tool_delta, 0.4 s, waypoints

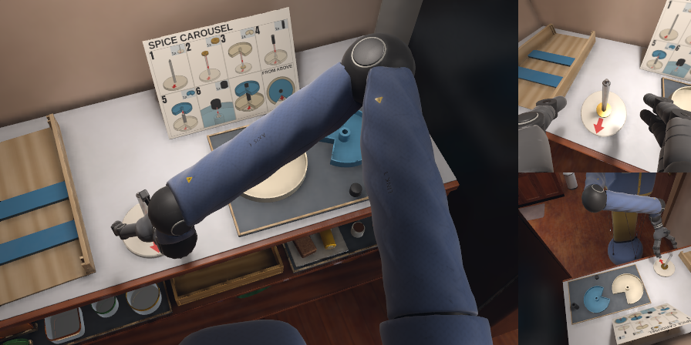R -265 1141 574, -40 71 59, 83 1 55, 130, tips 0 -77 177, 15 76 178, -15 74 178. Base. Camera 1339, 0 86 51, 100 0 0

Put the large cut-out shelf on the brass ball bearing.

R541541459492498506473t500510500i500481500m500482500 B500501500
